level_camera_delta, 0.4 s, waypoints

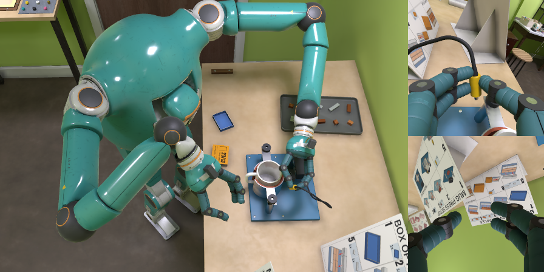R 47 887 379, 56 71 -42, 59 1 81, 36, tips 0 -27 146, 12 26 147, -12 26 147. L 253 1091 535, -23 32 -92, -95 -26 15, 6, tips 0 11 144, 12 -11 146, -12 -12 146. Base. Camera 1262, -1 84 55, 100 2 0

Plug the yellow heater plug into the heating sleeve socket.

R500500500500500500499t500500499i500501500m500500500 L511519549469512485494t500474485i500521490m500523489
